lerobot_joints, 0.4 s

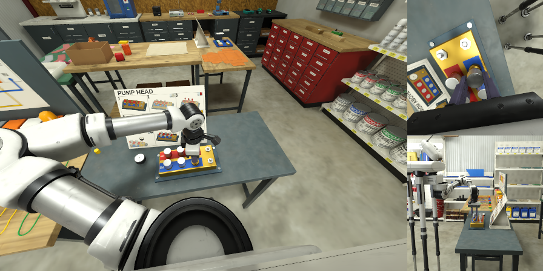R joints -69 108 90 139 79 77 -151, 557 -10 110, 1 0 -100, -99 13 -1, 32. Torso joints 668. Base. Head -7 50. Camera 247 -10 606, 64 -8 -76, -12 -99 0
{"j1.pos": -68.7, "j2.pos": 107.8, "j3.pos": 89.8, "j4.pos": 139.2, "j5.pos": 78.6, "j6.pos": 76.6, "j7.pos": -151.5, "grip.pos": 29, "t1.pos": 668.1, "forward.pos": 0.0, "left.pos": 0.0, "turn_left.pos": 0.0, "pan.pos": -7.1, "tilt.pos": 49.6}

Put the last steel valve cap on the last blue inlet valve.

{"j1.pos": -68.2, "j2.pos": 106.7, "j3.pos": 93.2, "j4.pos": 139.5, "j5.pos": 81.9, "j6.pos": 75.2, "j7.pos": -151.7, "grip.pos": 20, "t1.pos": 668.1, "forward.pos": 0.0, "left.pos": -0.1, "turn_left.pos": 0.0, "pan.pos": -7.0, "tilt.pos": 49.6}
